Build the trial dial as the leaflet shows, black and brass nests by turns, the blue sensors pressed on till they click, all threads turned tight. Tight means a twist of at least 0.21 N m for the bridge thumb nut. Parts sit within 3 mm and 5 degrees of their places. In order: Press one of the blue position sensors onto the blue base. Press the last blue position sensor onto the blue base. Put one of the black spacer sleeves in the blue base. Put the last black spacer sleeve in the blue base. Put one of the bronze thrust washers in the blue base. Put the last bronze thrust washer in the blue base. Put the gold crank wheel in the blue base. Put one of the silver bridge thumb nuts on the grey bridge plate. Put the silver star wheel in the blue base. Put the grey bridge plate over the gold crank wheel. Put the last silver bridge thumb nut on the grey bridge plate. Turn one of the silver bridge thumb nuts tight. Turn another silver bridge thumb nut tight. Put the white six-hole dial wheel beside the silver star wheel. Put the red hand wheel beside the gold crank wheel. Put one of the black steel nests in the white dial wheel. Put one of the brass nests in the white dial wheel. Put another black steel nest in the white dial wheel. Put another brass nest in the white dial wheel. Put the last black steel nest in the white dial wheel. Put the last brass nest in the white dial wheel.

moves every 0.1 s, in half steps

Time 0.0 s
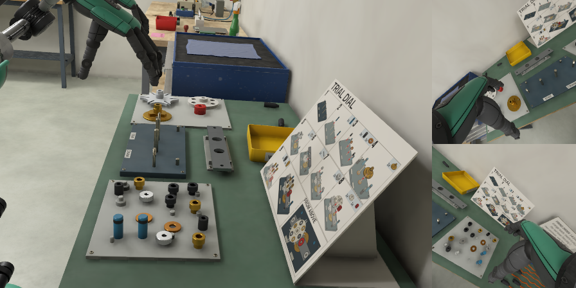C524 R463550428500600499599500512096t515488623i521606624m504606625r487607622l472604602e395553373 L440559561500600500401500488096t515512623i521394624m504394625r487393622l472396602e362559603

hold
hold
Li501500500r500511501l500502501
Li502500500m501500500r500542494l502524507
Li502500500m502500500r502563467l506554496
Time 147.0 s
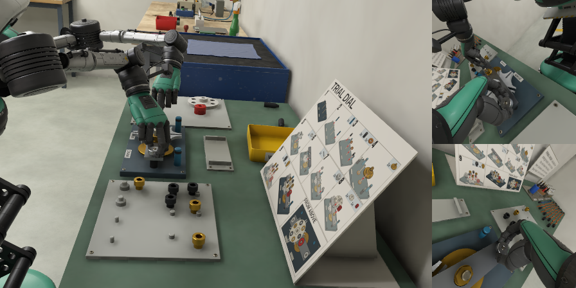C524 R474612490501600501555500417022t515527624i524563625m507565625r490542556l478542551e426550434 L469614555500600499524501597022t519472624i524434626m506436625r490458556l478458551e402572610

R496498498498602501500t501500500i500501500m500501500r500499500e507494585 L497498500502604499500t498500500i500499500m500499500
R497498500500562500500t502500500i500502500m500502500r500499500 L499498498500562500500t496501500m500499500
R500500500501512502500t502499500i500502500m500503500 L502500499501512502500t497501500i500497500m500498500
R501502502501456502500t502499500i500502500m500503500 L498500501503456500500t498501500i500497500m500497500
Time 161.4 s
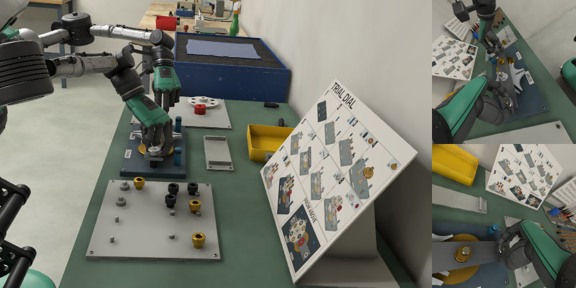C524 R474613491500600501589500454019t514528624i524560625m506566625r490540561l479540555e423552422 L469614556499600500473500596021t521471624i523434625m506437625r490460559l479461554e391568617

R499498496498538501500t505529488i497486494m500484493r500500497l500500498 L494498499500540500500t494470487i498520493m500513494r500499498l500499498
R498500494498538501500t506530488i497485494m499483493l500501498e508492535 L497498500499538498500
R496500495498540501500r500501498l500501498 L497500500500538500500
R496498495498540501500l500501498 L497498500500538500500t495470488i497518494r499499499l500499499e528496477
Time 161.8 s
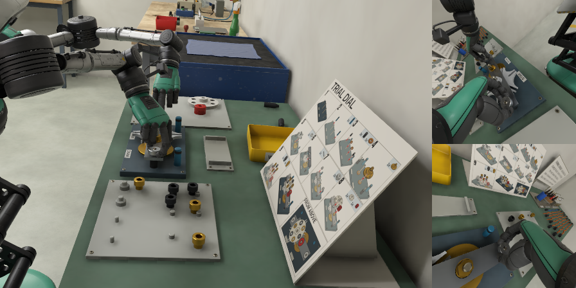C524 R474612491500600501571500429018t513529624i524558625m506567625r491540558l479541552e425551429 L469614556500600499504501600020t520470624i525434625m505437624r490459557l478460552e397569614

R496498495500538500500t507530487m499482492 L497498500502540499500
R495498494500534500500t508531487r499501499l500501499 L496498501502534499500t493471488r500499499l500499499
R495498494498522501500 L496498501501520502500
L496498501501508502500t490471488i497520493r500499499
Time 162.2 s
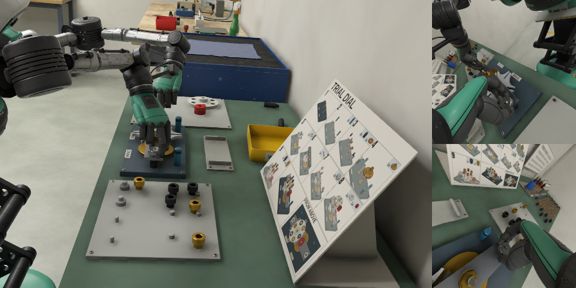C524 R474612491501600501556500417018t512529624i524558625m507567625r490541557l478542551e427552434 L469614555500600499522501598020t521470624i524433626m505437624r490458556l478459551e401569610

Rt509531487i497488495r500502499
hold
Rt505521493i498492497m499488495r500501500 Lt494481493i498513496m501508497
R495498497500500500500t500505499i499498499m500497499r500499500 Lt498495499i500503499m500502499
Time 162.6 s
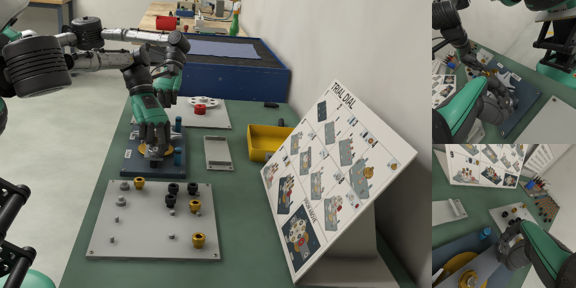C524 R474612491500600501556500417019t514528624i525559625m506566625r490543556l478542551e427552434 L469614555500600499523501597020t521470624i524433626m505437624r490457556l478458551e402569610

Rt499499500i499500500m500501500 Lt500501500i500499500m500499500
Rt499499500i500501500m500501500r500499500 Lt500501500i500499500m500499500
Rt499499500i500501500m500502500 Lt499502500i500498500m500498500
Rt499498500i500501500m500502500 Lt499502500i500498500m500498500
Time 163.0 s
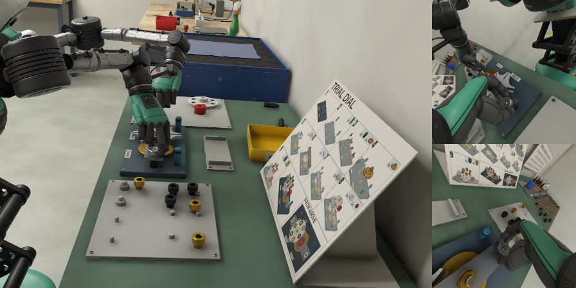C524 R474612491501600501556500417024t513526624i525562626m507569625r490541556l478542551e427552434 L469614555500600500524500597026t521473624i524431626m504434625r490457556l478458551e402569610

Rt500494500i500508500m500506500r500499502l500499501 Lt498505500i500496500m501495500r500501502l500501501
Rt501495500i499511499m500504500l501498505 Lt496505500i500498500m501495500r500503504l501503503
R499498498500486500500t502498500i499510499m500501500r500499506l500499503 L500500500502486499500t496503500m501496500r500502506l501502505
R499500498500446500500i499504500l501498503e486494454 L499500498502446499500t496501500m501499500r500501504
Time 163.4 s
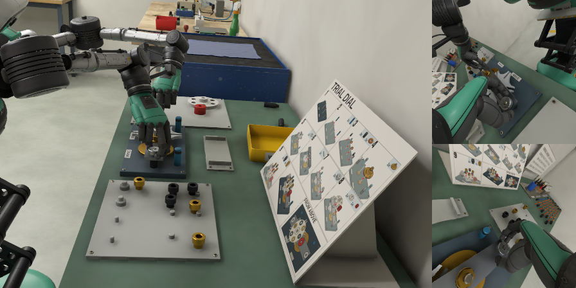C524 R474612491500600501563500422036t514521624i524573625m507573625r490540561l478540555e427552433 L469614556500600501515499599034t517477624i524428626m506428625r490460561l479461555e401569610

R496500498501408502500i499500501r500500503l501498503 L497500500500408500500
R494498499500392500500r500500502e469506404 L496498498500390500500i499500499r500500502l500500502e424486549
R497498500502390499500r500500502l500500502 L497498497500390500500r500500502
R498498501502396499500i500499500m500498500r500500502 L500498497499398498500r500500502l500500502
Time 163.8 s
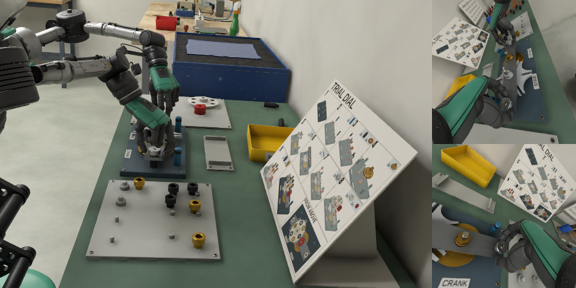C524 R473613489499600500599501487035t515522624i524572626m505572626r490540564l479538558e421554415 L468614555499600501442498581034t516478624i523429625m506429625r490460563l478461557e387566620

R499498506502402499500m501498499r500500502l500500501e469530427 L502500499499404498500r500500502e464472509
R499498511503406500500l500500501 L501500502499408498500r500500502l501500502
R497498515503404500500m503501500 L500498503500408500500r500500502
R495498517503420500500l500501501 L499498506500424500500e512488490
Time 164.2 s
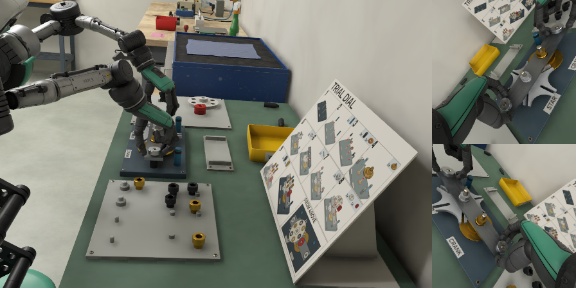C524 R473612490500600499585501553034t515522624i524572626m506571625r490540566l478539559e415561402 L468613555499600501404499528034t516478624i523428625m506429625r490460566l479461559e383561620

R500500503503460500500 L503498503499458498500
Rm500501500 L502500499
hold
R500500500500500500500
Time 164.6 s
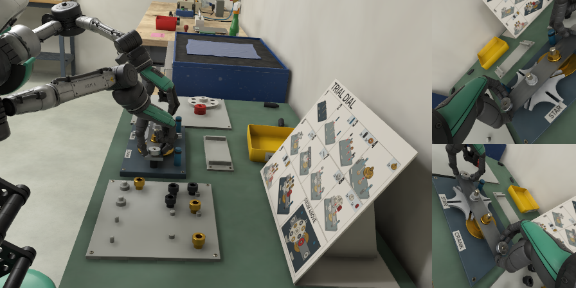C524 R473613490500600500579500561035t515522624i524571626m506571625r490540566l478539560e414563400 L469614555500600500401500517034t516478624i523428625m506429625r490460566l479461559e384561620

Rt500504500i500494499m500496500 Lt499496500i500503500m500504500
R500500500 L499500498503500500500
R500498497t500504500i500495500m500496500 L499500496t500496500i500503500m500504500
Rt500504500i500497500m500496500 Lt500501500i500503500m500504500
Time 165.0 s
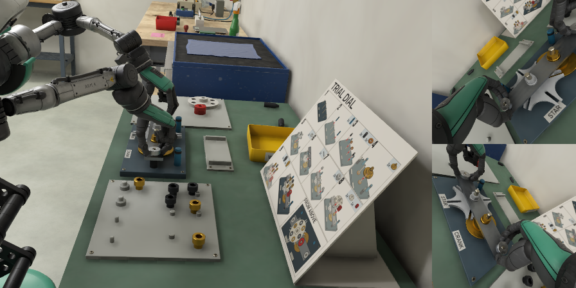C524 R473612490500600500579500561026t515526624i524566625m506568625r490540566l478539560e414563400 L469614555500600501401499517028t515475624i523432625m506433625r490460566l479461559e384560619

R499498498502500499500i500501500m500495500 Li500503500m500504500
Rt500499500i500499500m500499500 Li500503500m500499500
Rt501509498i499494499m500496498r500500499l501500499 Li500503500m500499500
Rt502518494i499490497m499492496r500500497l501500497 Li500503500
